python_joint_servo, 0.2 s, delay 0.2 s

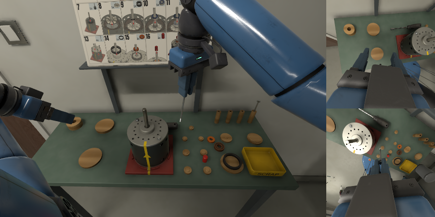R joints -37 20 100 -1 -112 4, 464 71 1080, 11 6 -99, 53 -85 1, 9. L joints 48 4 103 33 -93 -64, 454 445 1026, 53 -22 -82, -39 -92 0, 66. Torso joints 844. Base. Camera 105 140 1314, 77 -1 -64, -5 -100 -5
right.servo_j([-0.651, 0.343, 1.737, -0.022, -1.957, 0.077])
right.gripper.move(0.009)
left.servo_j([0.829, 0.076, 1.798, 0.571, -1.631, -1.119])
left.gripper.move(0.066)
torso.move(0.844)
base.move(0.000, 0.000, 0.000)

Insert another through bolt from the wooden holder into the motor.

right.servo_j([-0.816, 0.470, 1.573, -0.018, -1.934, 0.080])
right.gripper.move(0.000)
left.servo_j([0.829, 0.076, 1.797, 0.572, -1.631, -1.120])
